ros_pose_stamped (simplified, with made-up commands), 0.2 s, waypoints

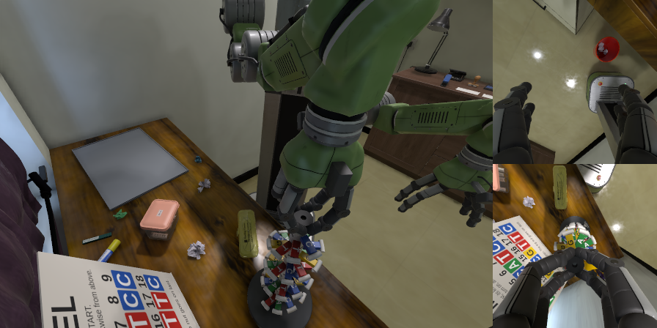R 609 60 305, 0 0 -100, -37 93 0, 0, tips 19 -6 145, 18 7 146, -18 7 146, -18 -7 146. L 358 390 156, 0 0 -100, 0 -100 0, 126, tips 18 74 147, 18 -74 147, -18 -74 147, -18 74 147. Base. Camera 840 27 579, -76 -19 -63, -27 96 3
right_pose: {position: {x: 0.6085, y: 0.0602, z: 0.3052}, orientation: {x: 0.187, y: -0.982, z: 0.000, w: 0.000}}
right_gripper: {position: 0.0000}
right_thumb: {thumb_x: 0.0192, thumb_y: -0.0055, thumb_z: 0.1448}
right_index: {index_x: 0.0184, index_y: 0.0065, index_z: 0.1456}
right_middle: {middle_x: -0.0184, middle_y: 0.0071, middle_z: 0.1456}
right_ring: {ring_x: -0.0184, ring_y: -0.0074, ring_z: 0.1458}
left_pose: {position: {x: 0.3585, y: 0.3901, z: 0.1558}, orientation: {x: 1.000, y: 0.000, z: -0.001, w: 0.001}}
left_gripper: {position: 0.1261}
left_thumb: {thumb_x: 0.0184, thumb_y: 0.0740, thumb_z: 0.1466}
left_index: {index_x: 0.0184, index_y: -0.0741, index_z: 0.1465}
left_middle: {middle_x: -0.0184, middle_y: -0.0741, middle_z: 0.1465}
left_ring: {ring_x: -0.0184, ring_y: 0.0741, ring_z: 0.1465}
base: {forward: 0.0000, left: 0.0000, turn_left: 0.000}

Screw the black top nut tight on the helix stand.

right_pose: {position: {x: 0.6083, y: 0.0597, z: 0.3053}, orientation: {x: -0.066, y: -0.998, z: 0.001, w: 0.001}}
right_thumb: {thumb_x: 0.0184, thumb_y: -0.0075, thumb_z: 0.1454}
right_index: {index_x: 0.0184, index_y: 0.0075, index_z: 0.1456}
right_middle: {middle_x: -0.0184, middle_y: 0.0074, middle_z: 0.1451}
right_ring: {ring_x: -0.0184, ring_y: -0.0083, ring_z: 0.1456}
left_pose: {position: {x: 0.3586, y: 0.3903, z: 0.1557}, orientation: {x: 1.000, y: 0.000, z: -0.001, w: 0.000}}
base: {forward: -0.0002, left: -0.0001, turn_left: 0.000}
